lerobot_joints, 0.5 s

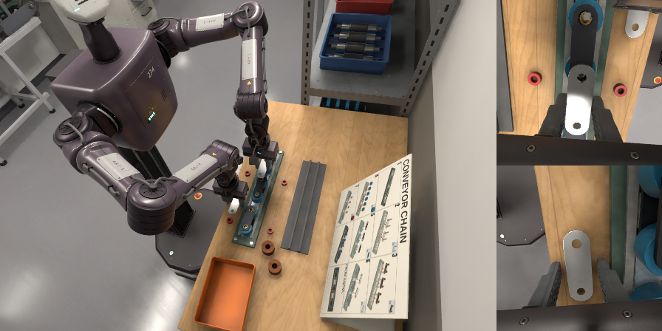R joints 92 28 -119 112 -63 -9 81, 374 -96 13, 0 0 -100, 100 1 0, 42. L joints 100 15 -112 97 -69 7 81, 449 28 90, 0 0 -100, -100 -1 0, 29. Torso joints 799. Base. Camera 692 -545 944, -28 53 -80, 94 31 -12
{"right_j1.pos": 91.8, "right_j2.pos": 27.6, "right_j3.pos": -119.1, "right_j4.pos": 111.9, "right_j5.pos": -62.9, "right_j6.pos": -8.9, "right_j7.pos": 81.1, "right_grip.pos": 38, "left_j1.pos": 99.6, "left_j2.pos": 15.4, "left_j3.pos": -112.1, "left_j4.pos": 97.0, "left_j5.pos": -69.4, "left_j6.pos": 6.6, "left_j7.pos": 81.5, "left_grip.pos": 26, "t1.pos": 798.8, "forward.pos": 0.0, "left.pos": 0.0, "turn_left.pos": 0.0}

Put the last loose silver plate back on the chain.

{"right_j1.pos": 91.8, "right_j2.pos": 27.7, "right_j3.pos": -119.1, "right_j4.pos": 111.9, "right_j5.pos": -62.9, "right_j6.pos": -8.9, "right_j7.pos": 81.1, "right_grip.pos": 0, "left_j1.pos": 99.7, "left_j2.pos": 15.4, "left_j3.pos": -112.0, "left_j4.pos": 97.0, "left_j5.pos": -69.5, "left_j6.pos": 6.6, "left_j7.pos": 81.5, "left_grip.pos": 0, "t1.pos": 798.8, "forward.pos": 0.1, "left.pos": 0.2, "turn_left.pos": 0.0}
